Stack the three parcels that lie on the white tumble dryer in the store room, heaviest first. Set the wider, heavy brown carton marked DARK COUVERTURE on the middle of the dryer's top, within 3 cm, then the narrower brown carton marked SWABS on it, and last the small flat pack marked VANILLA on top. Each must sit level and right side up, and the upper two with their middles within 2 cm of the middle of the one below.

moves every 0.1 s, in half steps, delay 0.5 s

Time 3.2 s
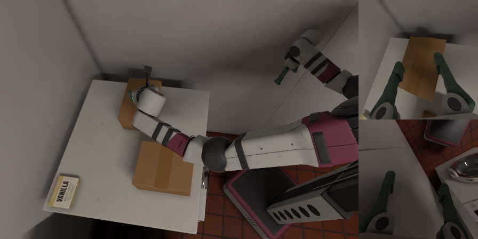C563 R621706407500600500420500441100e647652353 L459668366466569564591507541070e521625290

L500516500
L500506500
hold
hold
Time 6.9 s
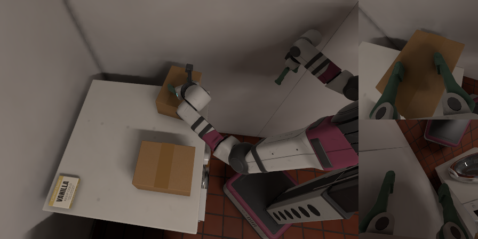C563 R621706407500600500420500441100e647652353 L499681383472563573593500536069e543644291

L499500503497500499500
L500492500497500499515
L498474494500500500500
L495460482502500499530
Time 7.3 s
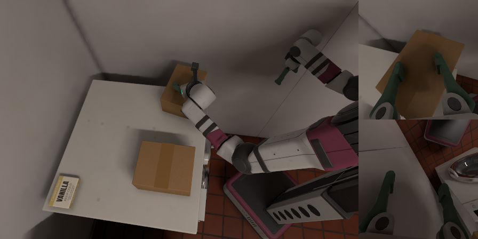C563 R621706407500600500420500441100e647652353 L501681384473563573594500535069e544645291

L492462459
L488476436499498498500
L487492415498496497500
L488502402498496497500
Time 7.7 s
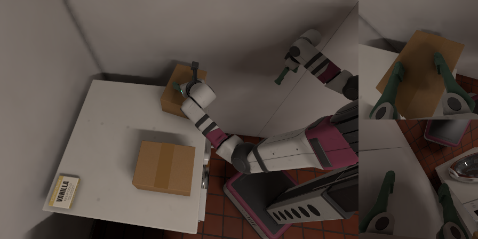C563 R621706407500600500419500441100e647652353 L502680385473563572594500535070e543644290

L489506397498498497500
L492506397495498496500
L492504397493496497500
L494502396493494497500
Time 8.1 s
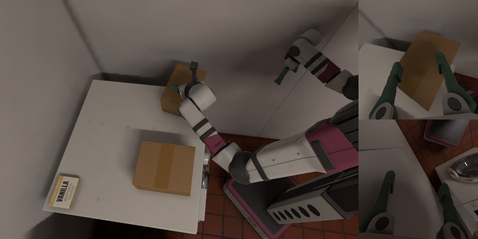C563 R621706407500600500420500441100e647652353 L500673373473564572593499536086e539642277

L495500395492494496500
L495500395492494496500
L497500394489494495500
L499500393488492496500
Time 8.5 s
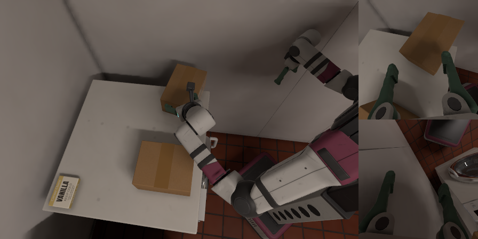C563 R621706407500600500420500441100e647652353 L497674350473567569592498538100e538634256

L500500395488490496500
L500502395487490494500
L501502394485488496500
L504502394483488497500
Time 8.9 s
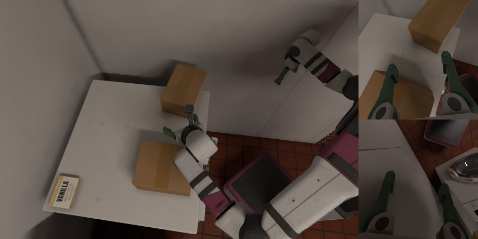C563 R621706407500600500419500441100e647652353 L497674327473572564590497542100e538619238

L511512401485488496500
L518526411487486494500
L520530432491488497500
L516528456495492496500
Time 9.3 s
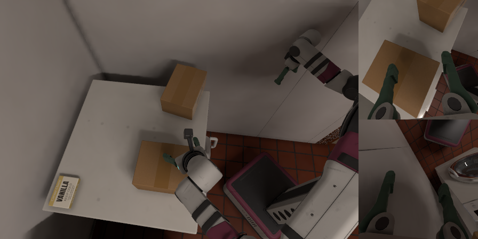C563 R621706407500600500419500441100e647652353 L497673303472579554587498549100e539600227

L509518477
hold
hold
hold
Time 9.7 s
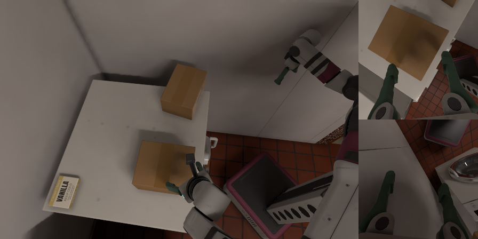C563 R621706407500600500419500441100e647652353 L500677283470585543582500557100e542591222

L497516502500498500500
L495536503
L492554506
L491566508499500503500
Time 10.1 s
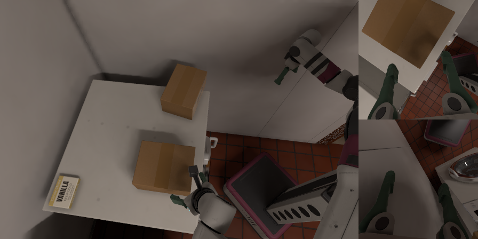C563 R621706407500600500420500441100e647652353 L502680278470586541581500559100e544592221

L489562512
L488550515
L484530520
L479514526
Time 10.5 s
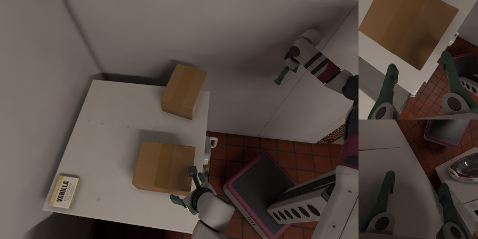C563 R621706407500600500420500441100e647652353 L501686279470586541580500560100e548604221

L473506532
L463504542
L456504546
L454504550
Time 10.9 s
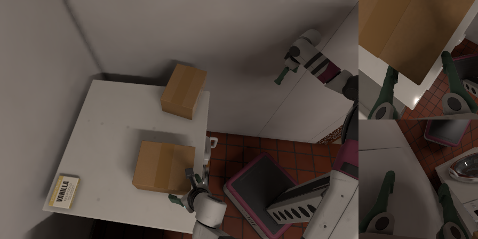C563 R621706407500600500420500441100e647652353 L499698282469586541580500560100e552618227

L454502550
L457502548
L459500547
L459500547
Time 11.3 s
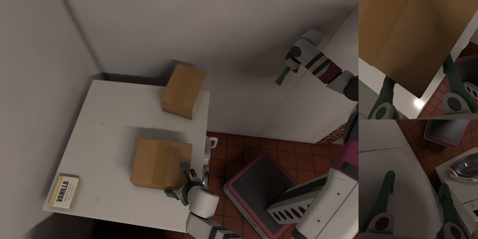C563 R621706406500600500420500441100e647652353 L494699288469586541580500560100e547623233

L458500545
L459500544
L461500543501500502500
L463498542
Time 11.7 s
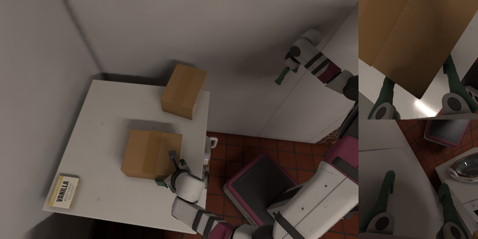C563 R621706407500600500419500441100e647652353 L485700298470586540580500560100e541627242

L465498538
L468498535
L472498530
L476498525
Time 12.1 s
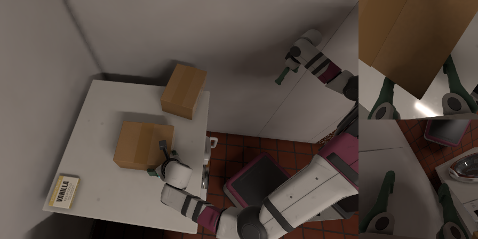C563 R621706407500600500419500441100e647652353 L478700306470586540580500560100e537629250

L483498518
L487498513
hold
L491498508
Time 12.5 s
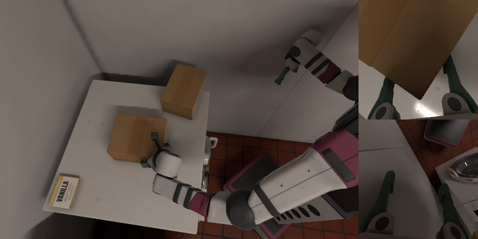C563 R621706407500600500420500441100e647652353 L471700314470586541580500560100e532631261

hold
hold
R494500494496504505468 L499492498
R489498483492506513460 L507484488503498501500
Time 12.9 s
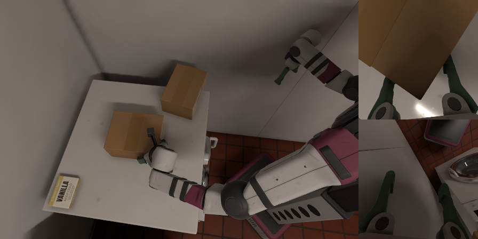C563 R621706407500600500420500441100e647652353 L469700316470586541580500560100e531631263

R486494471490510521460 L517476475506498498500
R485488462489514527460 L528472462512498497500
R483484456486512529460 L530468458522496493500
R480480456484510530460 L525468455528492488500
R478474457484510530460 L513468455531488489500
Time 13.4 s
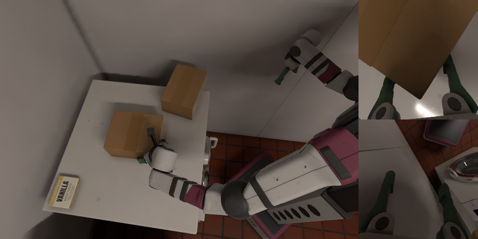C563 R620706406497600498418496442100e648652352 L469699316469586541580500560100e531630260

R477470458484510530468 L500466457532484493500
R478464457481508529500 L484462465531480496500
R481456453481508529500 L469458475531478499500
R482450452482506531500 L454456485528478503500
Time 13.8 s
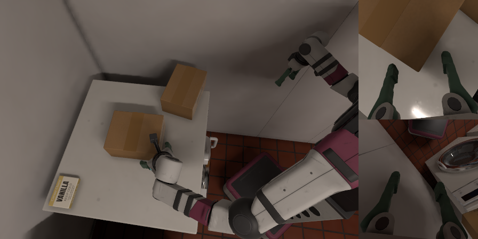C563 R616703397477597490416475451072e653653346 L474692309472582550578489561100e536627247

R481444453482502531500 L443456494529478505500
R472438458481502529500 L438458493528476506500
R465434466481502529500 L438458490528474506500
R459430474480500528500 L439458488528474506500
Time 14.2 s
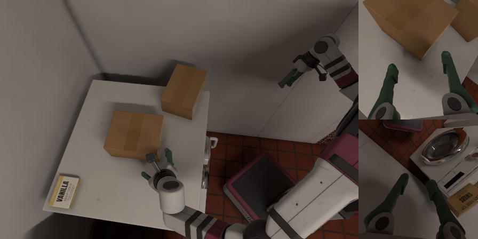C563 R611695387455587480422451462036e659654340 L473684300468570564569470566100e540624240

R453428483481498525500 L441456487526474507500
R450428493481498522500 L441454491526476507500
R447428497481496522500 L441452494527476508500
R449426495482494519500 L442454493526476507500
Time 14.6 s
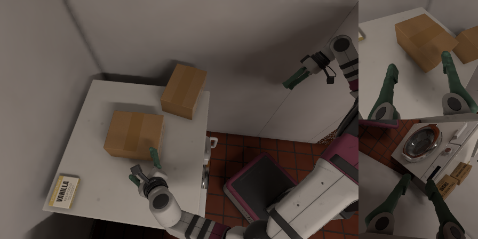C563 R606682378436572472434430472036e663654336 L461674298455554571558457569100e539624241

R455428494481494515500 L445456489528474506500
R465440494484494513500 L444456484528474506500
R477456494489496509500 L441456484527474504500
R488478496494498506500 L440452485527474504500
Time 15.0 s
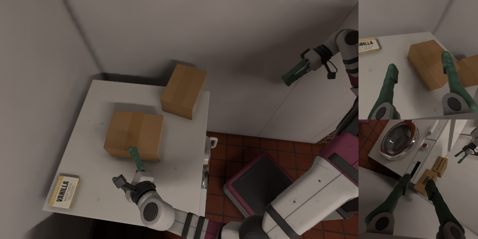C563 R596666374425555462448417482036e661654342 L448664295441537571547445569100e537625245

R497494499 L439448488528476506500
L440450489527476504500
L442452488527476501500
L442450485529476500500
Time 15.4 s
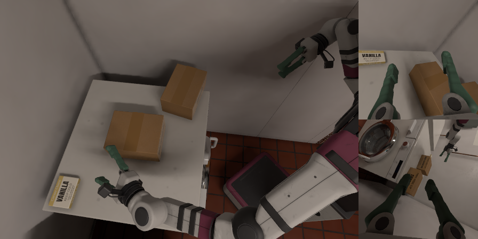C563 R587652373422542453457410491036e656654349 L436654292427521565538432564100e533625249

L438448483529474500500
L440446485527476501500e464466533
L441442484528476498500e463462532
L444440484529478497500e465458538
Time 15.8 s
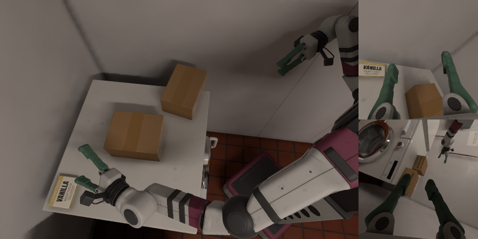C563 R586650373422540452459409492036e657654349 L423643290416506554529421554100e528623255

L448440484529478497500e465458538
L453440483529478497500e467452537
L457438483529480497500e471446539
L465436483529482497500e473446535
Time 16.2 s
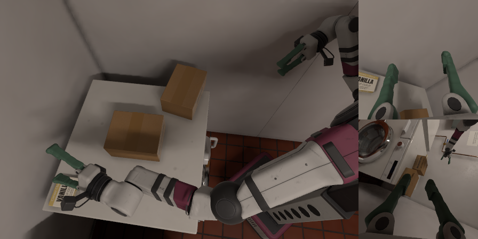C563 R586650373422540452459409492036e657654349 L410631286408495539521411539100e520617262

L470438484529482497500e475444531
L477448487525486498500
L486464493518492498500
L493480497509496499500
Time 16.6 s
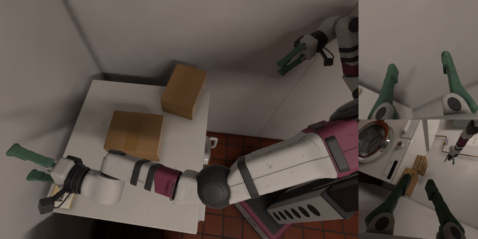C563 R586650373422540452459409492036e657654349 L400618283403490522515403521100e513607270

L497494499
hold
hold
hold
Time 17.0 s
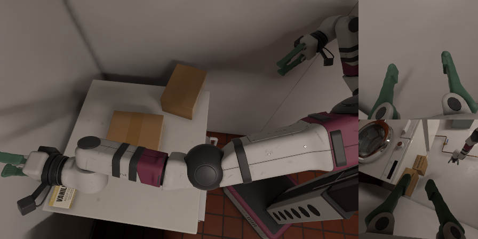C563 R586650373422540452459409492036e657654349 L394606280401488508512401502100e509598276

R500504500 L500504500
R500510500e498512501 L500510500e499510498
R500518500e499522503 L500518500e499518496
R500526500e499528503 L500524500e501524497
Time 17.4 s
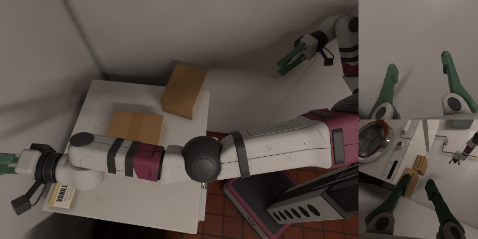C563 R586650373422540452459409492036e657654349 L393604279401488507512401500100e509597277

R500532500e500532500 L500532500e499530498
R500540500e500538500 L500540500e500538500
R500546500e500542500 L500546500e501542504
R500550500e501542497 L500552500e500546507
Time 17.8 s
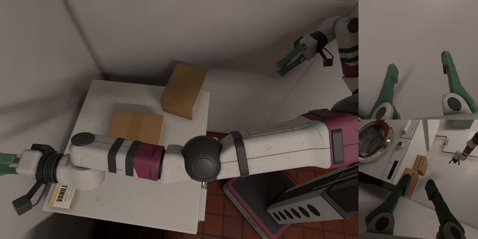C563 R586652373422540452459409492036e656656349 L393606279401488507512401500100e509599277

R500550500e501542497 L498550501e501546504
R500546500e502542499 L500546500e500542500
R502542499e500542500 L500542500e499540498
R502540499e501542502 L500540500e499540498
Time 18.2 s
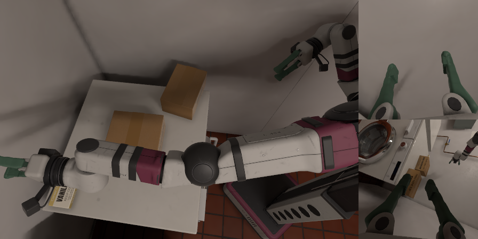C563 R586660373422540452459409492036e656665349 L393614279401488507512401500100e509608277

R500544500e500542500 L500542500e500540500
R501544502e500542500 L500544500e500542500
R500540500e499542503 L498542501e499538498
R500540500e498542501 L500542500e501540497
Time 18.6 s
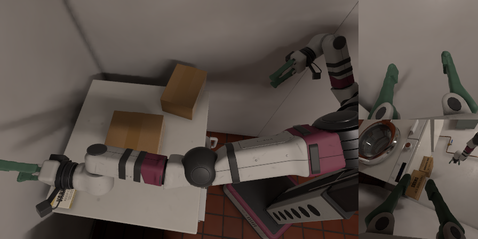C563 R586671373422539452459409492036e657674348 L393625280401489507511401500100e509618277

R500542500e500540500 L499542498e499540498
R500544500e500542500 L499544498e500540500
R500546500e500542500 L500544500e500542500
R500542500e501542502 L498542501500500500500e501540497
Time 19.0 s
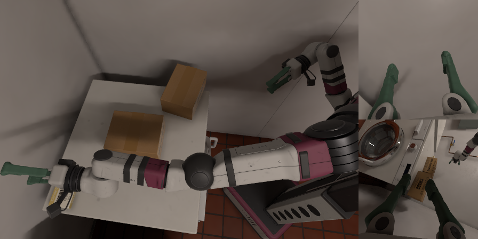C563 R586681373422540452459409492036e657684348 L393635280401488507512401500100e509628278

R500540500e501542502 L498542501e501540497
R503542501e501542502 L500542500e501542497
R503544501e500542500 L500544500e501542497
R500544500e500542500 L499542498e500542500
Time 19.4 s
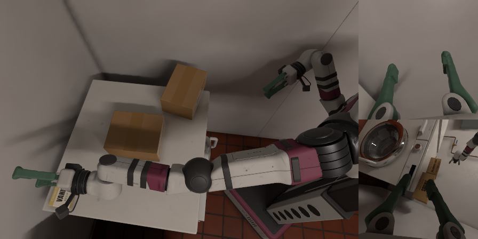C563 R586691373422540452459409492036e657694348 L393644279401489507511401500100e509638278

R500546500e499542498 L499544498e500544500
R500544500e498542501 L500544500e500544500
R500542500e500542500 L500544500e500542500
R500540500e498542501 L500542500e501540497
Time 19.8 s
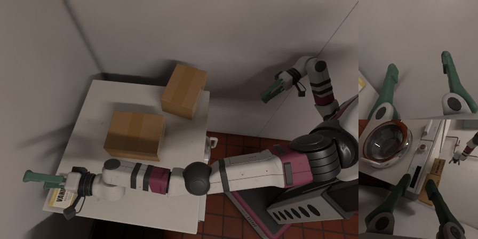C563 R586700373422540452459409492036e657704349 L393654280401489507511401500100e509647277

R500542500e500542500 L500542500e501542497
R500544500e500542500 L500544500e500542500
R500544500e500542500 L498544501e500542500
R500544500e500542500 L498544501e500542500
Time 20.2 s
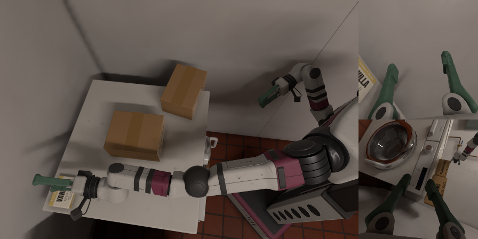C563 R586710373422540452459409492036e657714348 L393664279401489507511401500100e509657278

R500542500e501542502 L500540500e501542497
R500536500e499542503 L500536500e501538494
R502528499e499540506 L500528500e499534491
R503520501e501528504 L500520500e500524493
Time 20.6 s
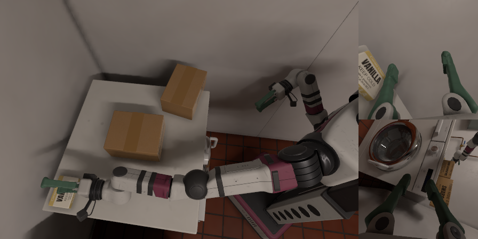C563 R586720373422540452459409492036e657723348 L393674279401489507511401500100e509667278

R501514502e499516503 L500512500e500514500
R500508500 L500506500
hold
hold
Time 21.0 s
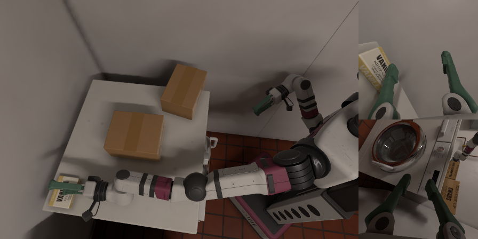C563 R586729373422539452459409492036e656733349 L393683280401489507511401500100e509676277

hold
L501506502502498499500
L501516502501496494500
L499518503500494493500
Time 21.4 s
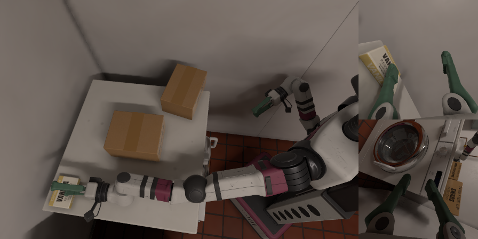C563 R586731373422540452459409492036e656735349 L393685280401489507511401500100e509677277

L501506502
hold
hold
L500506500
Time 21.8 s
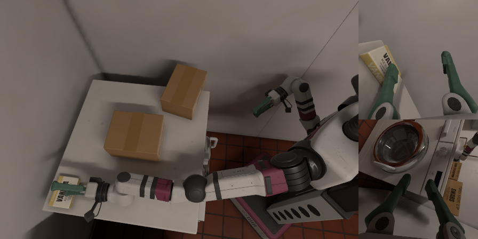C563 R586731372422540452459409492036e656735349 L393686280401489506511401499100e508677278

hold
L500506500499504498500
L505508497499514496500
L511506495499520496500
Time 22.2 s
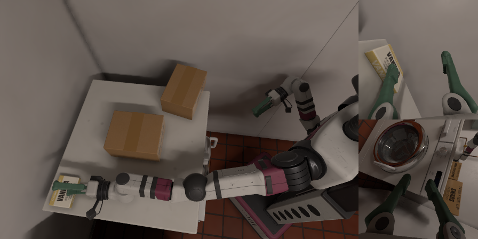C563 R586731373422539452459409492036e656735349 L393687280400492504508400500099e508676277

L520506494501524497500
L527508494500526500500
L536506496499526498500
L543506496499524496500
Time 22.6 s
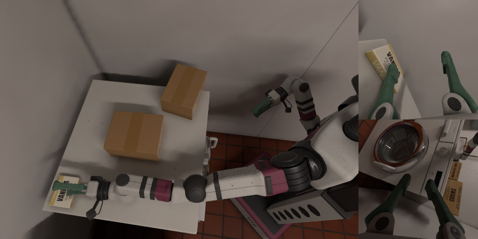C563 R586731373422540452459409492036e656735349 L393687280401492506508400500099e509677274

L550506496499522496500
L554506495499520498500
L560504496499520498500
L561504498499520498500
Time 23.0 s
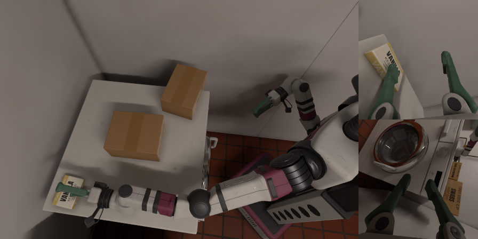C563 R586731372422539452459409492036e656735349 L399687279403493524507400498099e514679259

L561504498499520498500
L561504498499522498500
L561502498499524498500
L561502498499524498500
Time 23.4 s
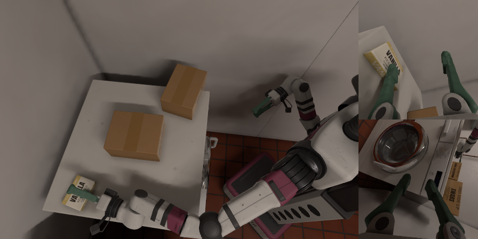C563 R586731372422539452459409492036e656735349 L410687277408494538506400498099e521674243

L561502498498526497500
L562502500497528495500
L562500502496532493500
L562500502497534495500
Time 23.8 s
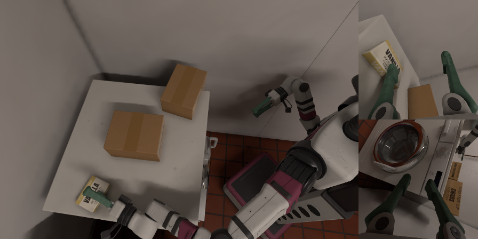C563 R586731373422539452459409492036e656735349 L423687276415495552505400498099e526662235

L562500500500534500500
L560500496504530502500
L553500493505524504500
L543500496505520504500
